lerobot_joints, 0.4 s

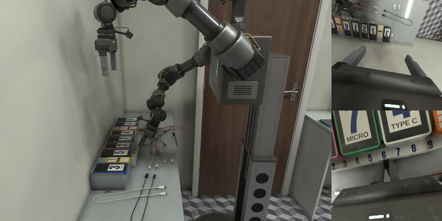R joints 59 25 -106 94 -38 -54 -45, 517 -144 841, 50 3 -86, 7 -100 0, 15. L joints 133 12 -126 80 -74 45 151, 572 183 1339, 0 0 -100, 0 100 0, 110. Torso joints 896. Base. Camera 299 1087 1502, 5 -94 -34, -100 -6 0
{"right_j1.pos": 59.1, "right_j2.pos": 24.9, "right_j3.pos": -105.5, "right_j4.pos": 94.1, "right_j5.pos": -38.3, "right_j6.pos": -54.5, "right_j7.pos": -45.0, "right_grip.pos": 13, "left_j1.pos": 133.2, "left_j2.pos": 12.5, "left_j3.pos": -126.0, "left_j4.pos": 80.4, "left_j5.pos": -74.1, "left_j6.pos": 45.4, "left_j7.pos": 150.6, "left_grip.pos": 100, "t1.pos": 896.4, "forward.pos": 0.0, "left.pos": 0.0, "turn_left.pos": 0.0}

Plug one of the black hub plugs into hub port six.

{"right_j1.pos": 59.0, "right_j2.pos": 25.0, "right_j3.pos": -105.4, "right_j4.pos": 94.3, "right_j5.pos": -38.6, "right_j6.pos": -54.6, "right_j7.pos": -44.7, "right_grip.pos": 0, "left_j1.pos": 133.3, "left_j2.pos": 12.5, "left_j3.pos": -125.9, "left_j4.pos": 80.6, "left_j5.pos": -74.1, "left_j6.pos": 45.3, "left_j7.pos": 150.7, "left_grip.pos": 100, "t1.pos": 896.4, "forward.pos": 0.1, "left.pos": 0.0, "turn_left.pos": 0.0}
